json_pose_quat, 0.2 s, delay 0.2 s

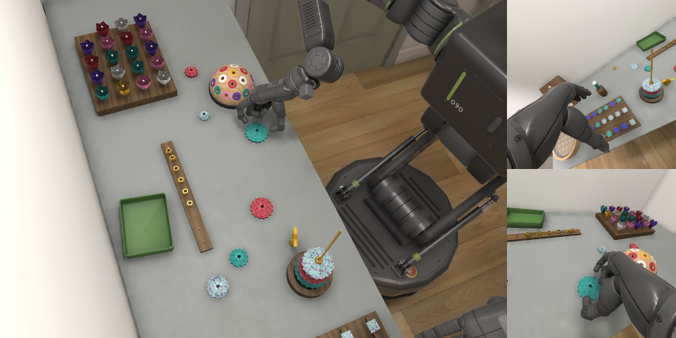R 464 -291 31, 33 26 -91, 62 -78 0, 35, tips 15 13 111, 15 81 112, 7 43 74, -10 40 66, -21 39 59. L 534 276 293, -2 -8 -100, -98 20 0, 96, tips 15 12 123, 21 -106 124, 4 -106 125, -13 -107 122, -28 -104 102. Camera 901 168 978, -34 -34 -88, -82 56 9
{"right": {"position": [0.464, -0.291, 0.031], "rotation": [0.070, -0.922, -0.320, -0.206], "gripper": 0.035, "thumb": [0.015, 0.013, 0.111], "index": [0.015, 0.081, 0.112], "middle": [0.007, 0.043, 0.074], "ring": [-0.010, 0.040, 0.066], "little": [-0.021, 0.039, 0.059]}, "left": {"position": [0.534, 0.276, 0.293], "rotation": [0.032, 0.631, -0.775, 0.027], "gripper": 0.096, "thumb": [0.015, 0.012, 0.123], "index": [0.021, -0.106, 0.124], "middle": [0.004, -0.106, 0.125], "ring": [-0.013, -0.107, 0.122], "little": [-0.028, -0.104, 0.102]}}

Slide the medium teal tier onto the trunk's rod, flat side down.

{"right": {"position": [0.465, -0.291, 0.021], "little": [-0.022, 0.039, 0.059]}}
